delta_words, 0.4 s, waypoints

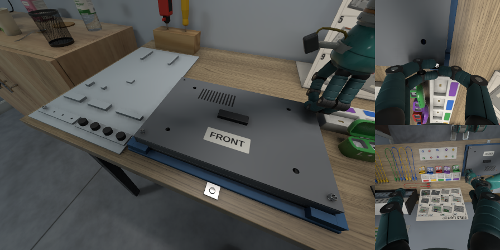R 469 -248 49, 0 100 0, -93 0 37, 126, tips 0 -75 146, 12 74 147, -12 74 147. L 273 201 233, -2 100 -3, 37 3 93, 1, tips 0 10 130, 12 -10 131, -12 -6 130. Base. Head 22 49. Camera 236, 0 75 66, 100 0 0

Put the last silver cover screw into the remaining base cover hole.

R right 0 tipaway 0 L right 0 tipaway 0 open 7t500503500i500497500m500494500
